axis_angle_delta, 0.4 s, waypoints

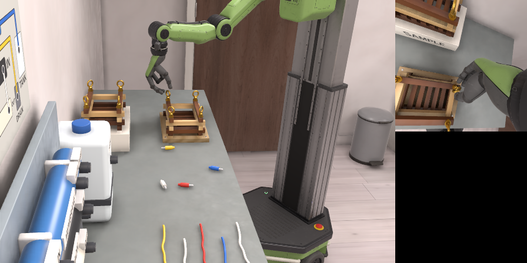R 612 -165 137, -38 45 -81, 49 -64 -59, 24, tips 15 27 125, 23 66 126, 6 66 125, -10 40 66. Base. Camera 1579 1264 784, -56 -70 -43, -79 61 5

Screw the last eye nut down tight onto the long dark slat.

position: 0.2 1.0 0.1; rotation: 0.01 -0.02 1.00 52.5; gripper: 2.5; thumb: 0.0 0.0 0.0; index: 0.0 0.0 0.0; middle: 0.0 0.0 0.0; ring: 0.0 0.0 -0.1
base: 0.0 0.0 0.0
